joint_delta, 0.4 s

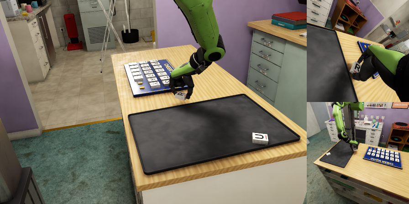R joints -59 80 62 49 41, 225 -592 930, 12 -7 -99, 73 68 5, 20, tips 15 23 124, 16 72 125, 7 44 66, -10 41 58. Torso joints 850. Base. Camera -545 -337 1344, 86 -16 -48, -22 -97 -7

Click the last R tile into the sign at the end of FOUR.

R638487556252573485t502518496i502483496m500501498r500501498 B500500500
